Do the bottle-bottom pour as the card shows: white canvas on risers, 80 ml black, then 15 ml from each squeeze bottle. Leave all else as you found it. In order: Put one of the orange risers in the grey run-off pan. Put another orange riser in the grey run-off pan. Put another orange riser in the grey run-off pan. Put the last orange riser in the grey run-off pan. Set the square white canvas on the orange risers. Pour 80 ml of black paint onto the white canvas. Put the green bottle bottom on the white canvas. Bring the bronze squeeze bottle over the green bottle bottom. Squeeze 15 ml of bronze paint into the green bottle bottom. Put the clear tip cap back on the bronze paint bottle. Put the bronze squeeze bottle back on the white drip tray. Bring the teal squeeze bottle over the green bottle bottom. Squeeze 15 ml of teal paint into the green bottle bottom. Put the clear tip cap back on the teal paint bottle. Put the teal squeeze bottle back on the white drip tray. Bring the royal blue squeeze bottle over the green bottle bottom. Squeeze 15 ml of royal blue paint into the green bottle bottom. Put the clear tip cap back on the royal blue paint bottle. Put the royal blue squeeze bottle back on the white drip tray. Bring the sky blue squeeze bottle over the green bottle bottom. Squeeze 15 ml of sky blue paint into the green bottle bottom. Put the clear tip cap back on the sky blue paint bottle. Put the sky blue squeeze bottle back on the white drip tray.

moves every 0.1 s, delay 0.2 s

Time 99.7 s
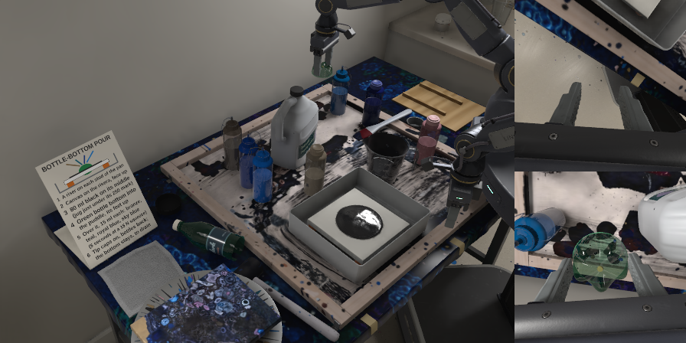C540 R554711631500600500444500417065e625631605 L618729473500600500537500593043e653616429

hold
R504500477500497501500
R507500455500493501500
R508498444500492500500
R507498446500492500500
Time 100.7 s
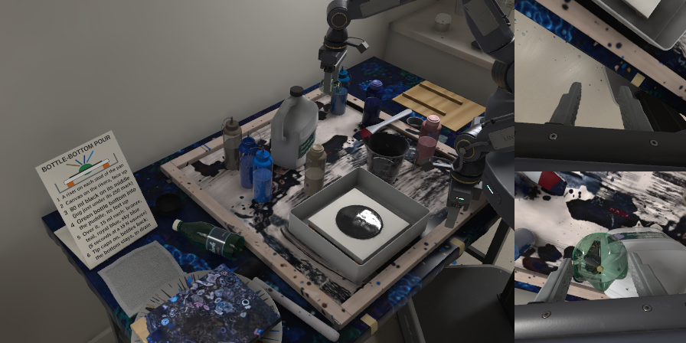C540 R559711593499600500462500408065e630619592 L618729473500600500537500593043e653616429

R508499447500491500500
R507500448500492500500e497499485
R507500447499492499500
R508500447499492499500
R507499448500492500500
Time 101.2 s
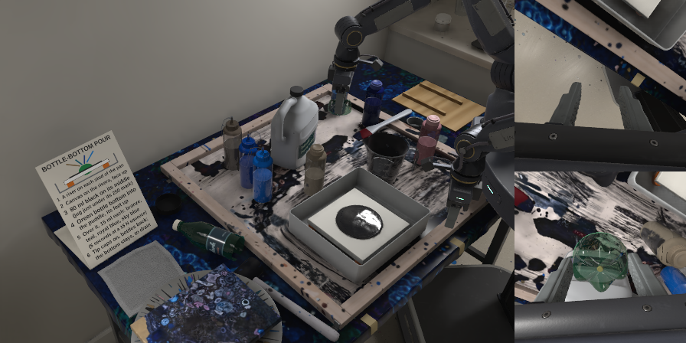C540 R562711567499600500475500403065e630618583 L618729473500600500537500593043e653616429

R508499446500491501500
R507499448500492501500
R508499447500492500500
R507499448499492500500
R507499448499492500500
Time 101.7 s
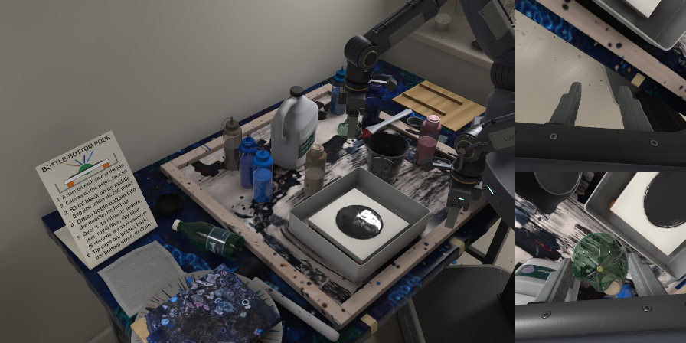C540 R566711535500600501492501400065e627619570 L618729473500600500537500593043e653616429

R508501449500492500500
R508506450500492500500
R507512454500493500500
R505523464500494500500
R504533477499496500500
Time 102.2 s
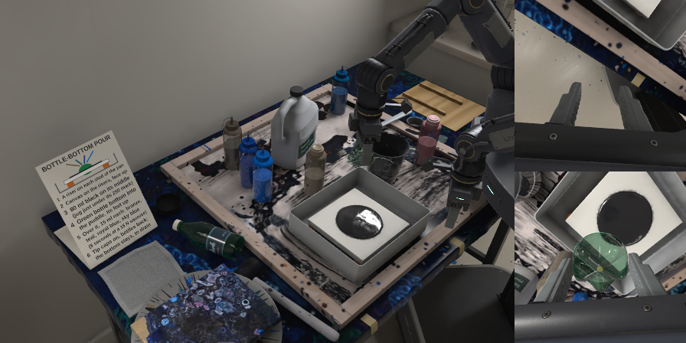C540 R569713510500600500505500400065e624624554 L618729473500600500537500593043e653616429

R503539489
R501542497
R501542501500500501500
R501540501
R501540501
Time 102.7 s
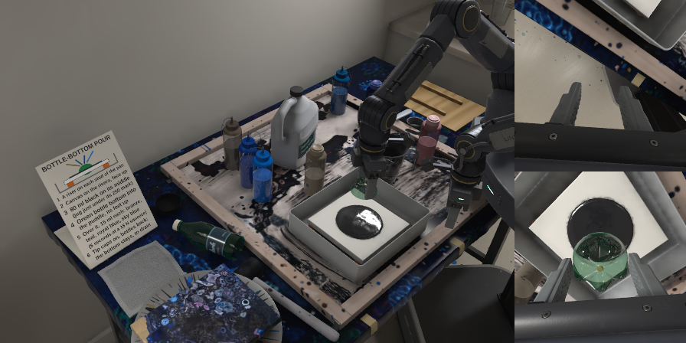C540 R570735501500600500510500401065e618634546 L618729473500600500537500593043e653616429

R500540501
R500534501
R501524501
R501515501
R501509501
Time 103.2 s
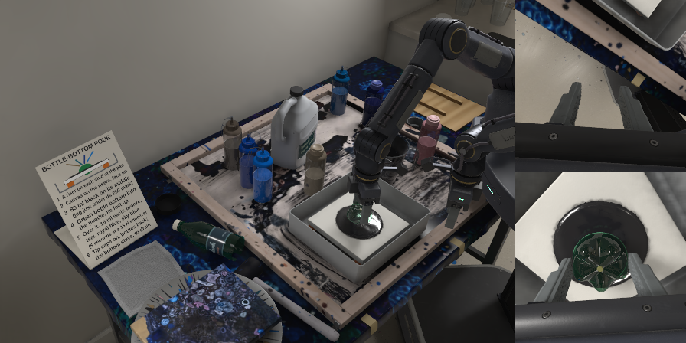C540 R570753501500600500510500401065e613645542 L618729473500600500537500593043e653616429

R500504501
R501501501
hold
hold
hold
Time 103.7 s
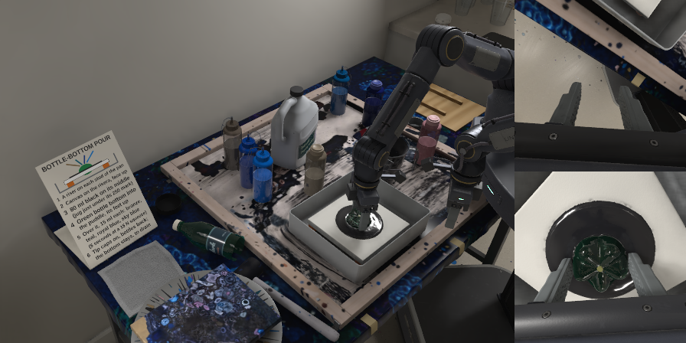C540 R570757501499600500510500401065e613646542 L618729473500600500537500593043e653616429

hold
hold
R501500501500500500517
R501499501
hold
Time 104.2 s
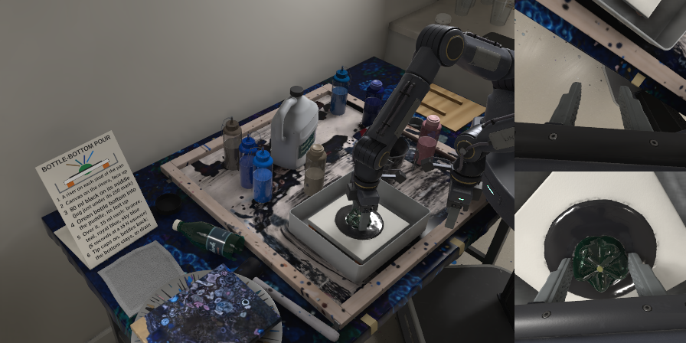C540 R570757501499600500510500401065e613646542 L618729473500600500537500593043e653616429

hold
hold
hold
R501497501
R501488501
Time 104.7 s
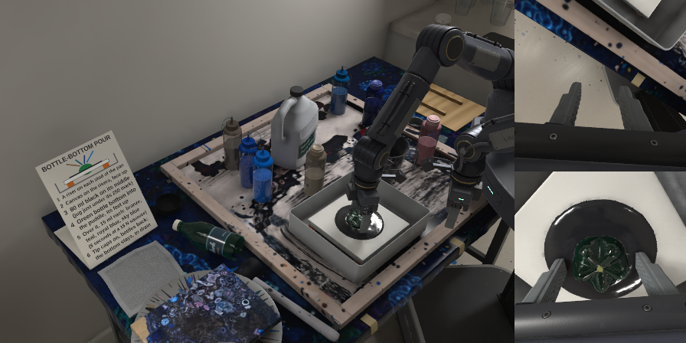C540 R570757501499600500510500401082e613646542 L618729473500600500537500593043e653616429

R501478501
R501468500
R501461500
R501455501
R501455501
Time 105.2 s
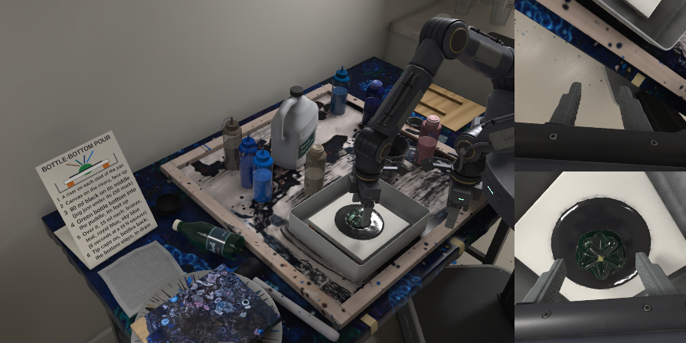C540 R570746501499600500510500400082e616639544 L618729473500600500537500593043e653616429

R501471501
hold
hold
hold
hold
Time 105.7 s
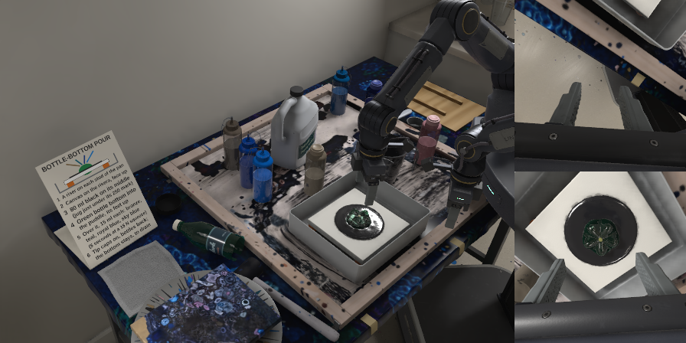C540 R570732501499600500510500401082e619632547 L618729473500600500537500593043e653616429

hold
hold
R501499502
hold
hold
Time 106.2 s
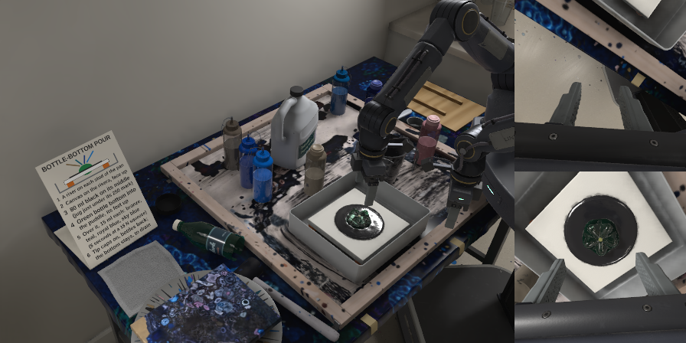C540 R570732501499600500510500401082e619632547 L618729473500600500537500593043e653616429

hold
R511480507500495500497 L501499501500477500534
R521461513500490499500e515473523 L501499501500454500500
R526452516500488500500 L501499502500446501500
R525454517500488500497 L501499501500445501500
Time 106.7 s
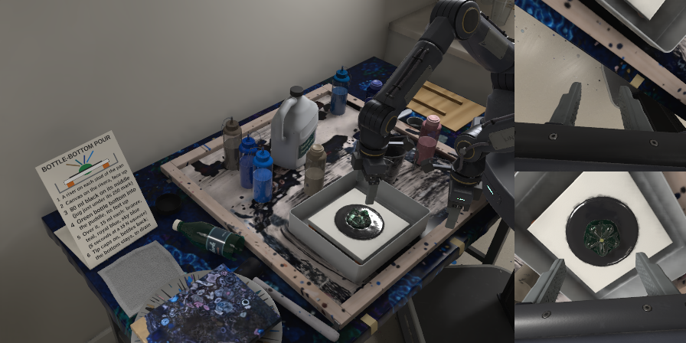C540 R574724503500600500517500401079e623626552 L618729473500600500505500600043e654615431

R525454516500488499500 L501499500500445500500
R525454516500489499497 L501499500500445500500
R525454516500489499500 L500499501500445500500
R526454516501488499497 L501499501500445500500
R525455516501488499500 L501500501500446500500
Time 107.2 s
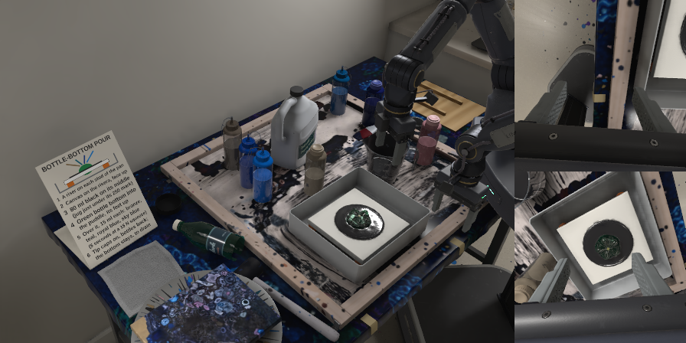C540 R587699512500600499538500408073e637611566 L618729473500600500417500556077e655611437

R525453515500488500497 L501500501500444500500
R525454516500489500500 L501499501500444500500
R525456515500489499497 L501499500500446500500
R525454515500488499500 L500499500500445500500
R523457514500489500497 L501499501500445500500
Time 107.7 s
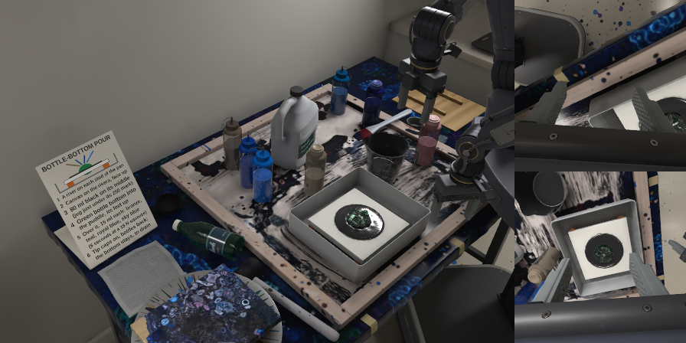C540 R600674520500600500557500418064e652604578 L618729473500600500409500458077e655609442

R515474509501494500500 L501499501500446500500
R506491503501498499497 L501500500500445500500
L500500500500445500500
R500500500500500500497 L501500500500446500500
L501499500500445500500
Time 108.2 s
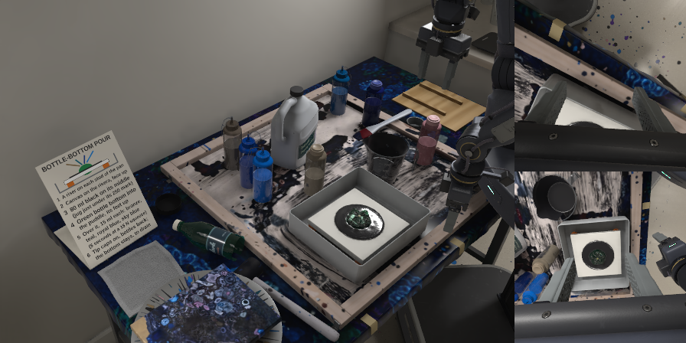C540 R606663524501600500566500425058e657602582 L618729473500600500479500402077e656607448

R502499501500500500497 L502499501500445500500
R501500501500500500500 L501499501500445500500e500498508
R501500501500500500497 L499499499501449500500
R501500500 L490499491506464500500
R501500500500500500497 L481497484512480502500
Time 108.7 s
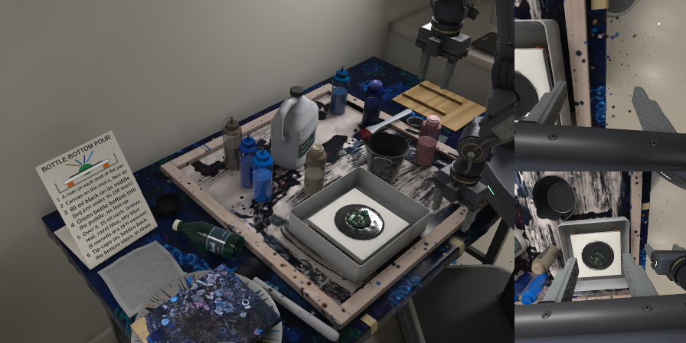C540 R606663524501600500566500425049e658602583 L618729473500600501579500438077e656605452

L477496480515487503500
R501499500500500500497 L476496479515490503500
L475496479515490503500
R501499501500500500497 L476496480514489503500
L476495480515488503500
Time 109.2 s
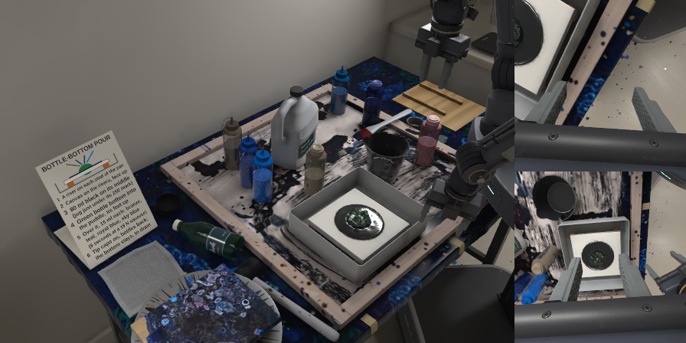C540 R606663524501600500566500425043e658602582 L605727463493596525592516465077e657609440

R502500500500500501497 L476495480515489503500
L475495480515489503500
R501499501 L475495480515489503500
L475495480515489503500
L475495480515489503500
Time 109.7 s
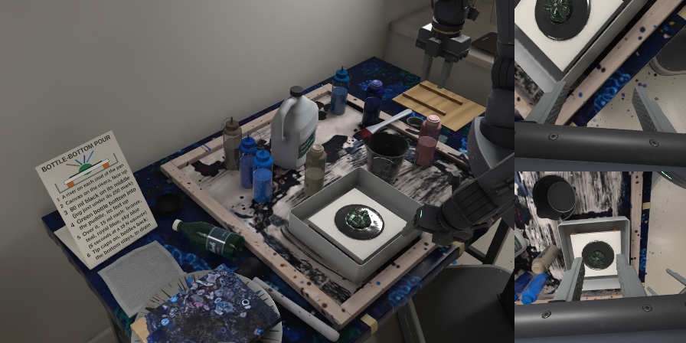C540 R606663524500600500566500425037e658602583 L591725452481585549596526491077e654616428

L475494479515488503500
L475494479515488503500
L475494479515489503500
L475494479515489503500
L475493478515489503500
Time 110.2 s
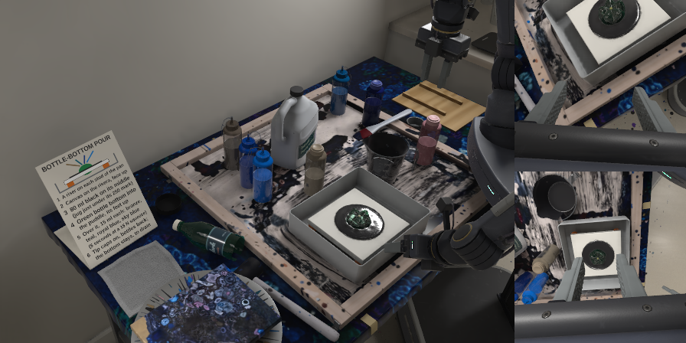C540 R606663524500600500566500425037e658602583 L577722440465568565593529520077e651626418

L474493478515488503500
L474494478515488503500
L475494478515489503500
L476493478514489503500
L475493478514488503500
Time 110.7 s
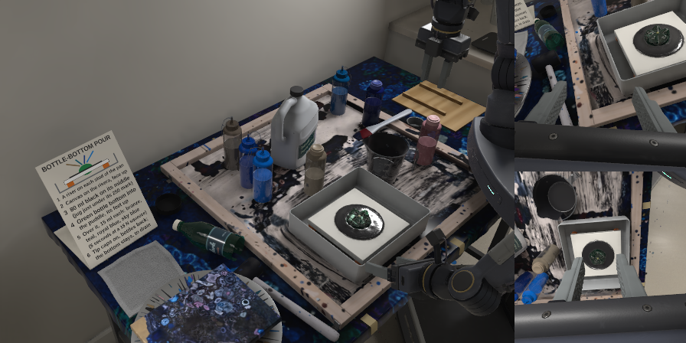C540 R606663524500600500566500425037e658602583 L563719428448546572585524547077e647640409

L474493477515488503500
L474493476515488503500
L475493477515489503500
L475493476515489503500
L475493475515488503500
